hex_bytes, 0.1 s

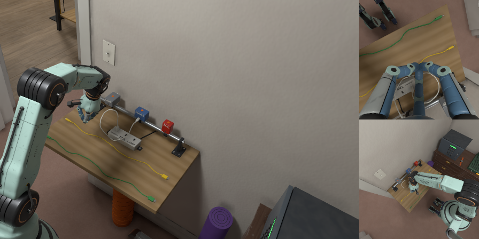R -263 996 1016, -24 97 3, -8 -5 100, 0, tips 0 -9 145, 7 4 145, -7 4 145. Base. Camera 1150, 11 67 73, 99 -16 0

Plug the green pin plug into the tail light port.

8EF7B08517F876F987FFF80076E8578BA87188B73887188B800800800
